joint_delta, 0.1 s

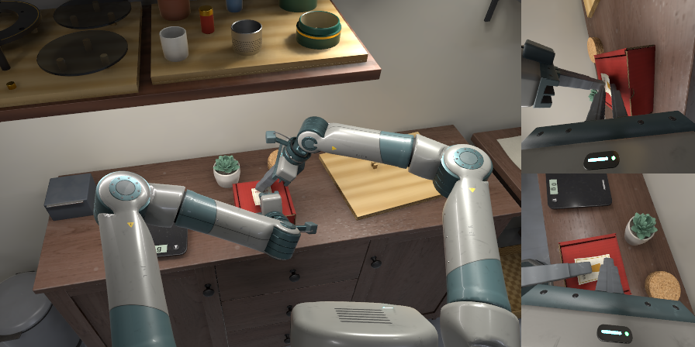R joints 99 27 -97 89 -79 57 -10, 711 -3 92, 21 47 -86, 93 -35 3, 0. L joints 103 14 -111 123 -145 92 26, 655 -2 95, 87 -1 -50, -50 1 -87, 13. Torso joints 549. Base. Camera -69 126 961, 69 -11 -72, -17 -99 -1

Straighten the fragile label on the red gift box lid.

R498499498498499500499503 L500500500503501502501500 B500500500
